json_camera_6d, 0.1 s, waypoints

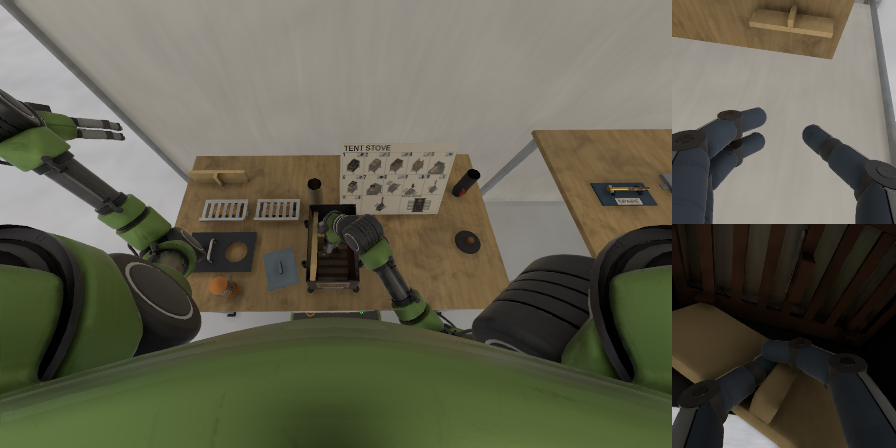R -47 61 740, -39 45 81, 37 88 -31, 0, tips 0 -9 143, 12 -8 138, -12 21 148. L -572 -228 563, 13 -28 95, -99 1 13, 30, tips 0 24 145, 12 -23 147, -12 -23 147. Base. Head 0 66. Camera 870, 0 -41 -91
{"right": {"position": [-0.047, 0.061, 0.740], "rotation": [0.845, -0.178, 0.505, 0.369, 0.876, -0.310], "gripper": 0.000, "thumb": [0.000, -0.009, 0.143], "index": [0.012, -0.008, 0.138], "middle": [-0.012, 0.021, 0.148]}, "left": {"position": [-0.572, -0.228, 0.563], "rotation": [0.044, 0.959, 0.279, -0.991, 0.006, 0.134], "gripper": 0.030, "thumb": [0.000, 0.024, 0.145], "index": [0.012, -0.023, 0.147], "middle": [-0.012, -0.023, 0.147]}, "base": [0.000, 0.000, 0.000], "head": [0.001, 1.149]}

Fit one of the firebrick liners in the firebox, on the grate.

{"right": {"position": [-0.050, 0.067, 0.755], "rotation": [0.851, -0.189, 0.490, 0.370, 0.878, -0.303], "gripper": 0.000, "thumb": [0.000, 0.015, 0.129], "index": [0.012, -0.011, 0.136], "middle": [-0.012, -0.014, 0.135]}, "left": {"position": [-0.573, -0.229, 0.563], "rotation": [0.045, 0.960, 0.277, -0.991, 0.007, 0.136], "gripper": 0.030, "thumb": [0.000, 0.024, 0.145], "index": [0.012, -0.024, 0.147], "middle": [-0.012, -0.024, 0.147]}, "base": [0.001, 0.001, 0.000], "head": [0.004, 1.148]}
